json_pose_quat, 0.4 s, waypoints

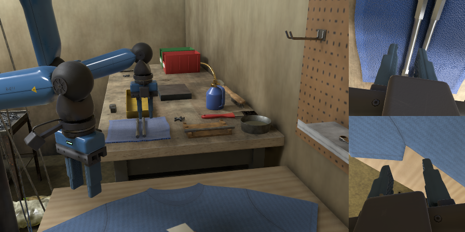R 591 -109 92, -2 0 -100, 100 -4 -2, 44. L 370 385 59, 0 0 -100, -78 -63 0, 27. Base. Camera 1075 -504 450, -51 79 -33, 84 54 -3
{"right": {"position": [0.591, -0.109, 0.092], "rotation": [0.007, -0.720, -0.694, 0.008], "gripper": 0.044}, "left": {"position": [0.370, 0.385, 0.059], "rotation": [0.001, 0.903, -0.431, 0.001], "gripper": 0.027}, "base": [0.000, 0.000, 0.000]}

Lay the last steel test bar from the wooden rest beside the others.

{"right": {"position": [0.592, -0.109, 0.092]}, "left": {"position": [0.422, 0.401, 0.070], "rotation": [0.001, 0.973, -0.232, 0.001]}}
